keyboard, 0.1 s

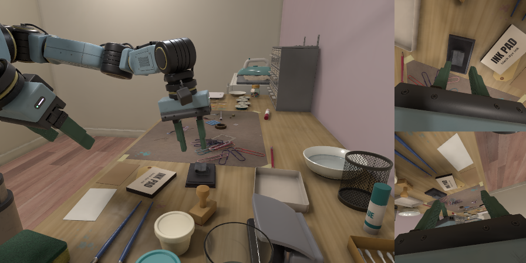R -232 149 406, 27 76 59, -91 0 42, 82. L -13 224 547, 17 99 -2, -98 17 11, 38. Camera 312, -1 33 94, 100 2 0

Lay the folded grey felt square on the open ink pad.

L> a8 r6 w8 z40
